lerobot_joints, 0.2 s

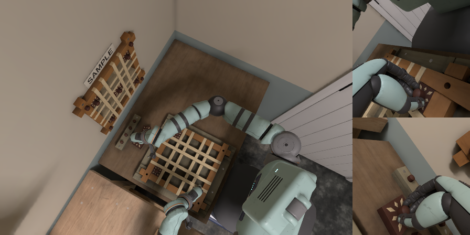R joints 90 30 -66 75 72 -78 75, 657 7 36, 4 1 -100, 96 26 4, 12, tips 13 27 105, 18 53 106, 3 50 106. L joints 63 64 -47 138 123 -77 -8, 308 86 51, -2 -5 -100, 36 93 -5, 13, tips 12 -25 105, 18 -52 106, 3 -49 105. Torso joints 169. Base. Camera 410 89 1091, 13 -25 -96, -88 -48 0
{"right_j1.pos": 89.7, "right_j2.pos": 30.4, "right_j3.pos": -65.9, "right_j4.pos": 75.4, "right_j5.pos": 71.5, "right_j6.pos": -77.7, "right_j7.pos": 75.0, "right_grip.pos": 15, "right_thumb_x.pos": 13.1, "right_thumb_y.pos": 26.9, "right_thumb_z.pos": 105.0, "right_index_x.pos": 18.1, "right_index_y.pos": 53.2, "right_index_z.pos": 105.7, "right_middle_x.pos": 3.4, "right_middle_y.pos": 49.9, "right_middle_z.pos": 105.8, "left_j1.pos": 63.2, "left_j2.pos": 63.7, "left_j3.pos": -47.1, "left_j4.pos": 137.9, "left_j5.pos": 122.9, "left_j6.pos": -76.6, "left_j7.pos": -8.3, "left_grip.pos": 16, "left_thumb_x.pos": 12.2, "left_thumb_y.pos": -25.4, "left_thumb_z.pos": 105.0, "left_index_x.pos": 18.2, "left_index_y.pos": -52.2, "left_index_z.pos": 106.0, "left_middle_x.pos": 3.3, "left_middle_y.pos": -49.4, "left_middle_z.pos": 105.1, "t1.pos": 169.2, "forward.pos": 0.0, "left.pos": 0.0, "turn_left.pos": 0.0}

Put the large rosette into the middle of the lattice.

{"right_j1.pos": 89.7, "right_j2.pos": 30.4, "right_j3.pos": -65.9, "right_j4.pos": 75.4, "right_j5.pos": 71.5, "right_j6.pos": -77.7, "right_j7.pos": 75.0, "right_grip.pos": 0, "right_thumb_x.pos": 13.1, "right_thumb_y.pos": 30.0, "right_thumb_z.pos": 104.8, "right_index_x.pos": 18.0, "right_index_y.pos": 49.9, "right_index_z.pos": 105.6, "right_middle_x.pos": 3.4, "right_middle_y.pos": 45.7, "right_middle_z.pos": 105.6, "left_j1.pos": 63.7, "left_j2.pos": 63.9, "left_j3.pos": -46.9, "left_j4.pos": 138.1, "left_j5.pos": 123.5, "left_j6.pos": -76.7, "left_j7.pos": -8.0, "left_grip.pos": 21, "left_thumb_x.pos": 12.2, "left_thumb_y.pos": -22.9, "left_thumb_z.pos": 105.0, "left_index_x.pos": 18.2, "left_index_y.pos": -54.7, "left_index_z.pos": 105.9, "left_middle_x.pos": 3.3, "left_middle_y.pos": -52.4, "left_middle_z.pos": 105.1, "t1.pos": 169.2, "forward.pos": 0.0, "left.pos": 0.0, "turn_left.pos": 0.0}
